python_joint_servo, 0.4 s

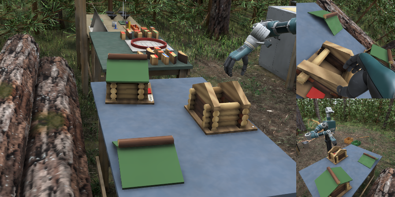R joints 33 69 -40 137 44 -79 56, 433 -205 247, -1 -1 -100, 100 4 -1, 50, tips 15 14 124, 21 79 125, 4 79 125, -13 79 121, -27 81 109. Torso joints 799. Base. Camera 1256 1206 789, -24 -88 -41, -97 24 4
arm.servo_j([0.578, 1.203, -0.693, 2.392, 0.766, -1.380, 0.977])
arm.gripper.move(0.050)
arm.move_thumb(0.015, 0.014, 0.124)
arm.move_index(0.021, 0.079, 0.125)
arm.move_middle(0.004, 0.079, 0.125)
arm.move_ring(-0.013, 0.079, 0.121)
arm.move_little(-0.027, 0.081, 0.109)
torso.move(0.799)
base.move(0.000, 0.000, 0.000)

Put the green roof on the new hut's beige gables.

arm.servo_j([0.578, 1.203, -0.694, 2.383, 0.768, -1.374, 0.972])
arm.move_thumb(0.015, 0.015, 0.124)
arm.move_little(-0.028, 0.081, 0.109)
base.move(0.031, -0.014, 0.074)
